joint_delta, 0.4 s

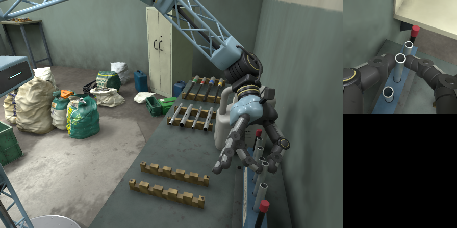R joints -26 68 -29 71 -34 59 -152, 880 -92 1018, 4 -84 -55, -100 -7 4, 9, tips 0 -17 175, 30 99 175, 0 15 177, -30 103 173. Torso joints 653. Camera 677 -473 1364, -3 87 -49, 100 3 0

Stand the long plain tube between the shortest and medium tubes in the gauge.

R503520504492499492513491t500526487i500500500m500462478r500505497
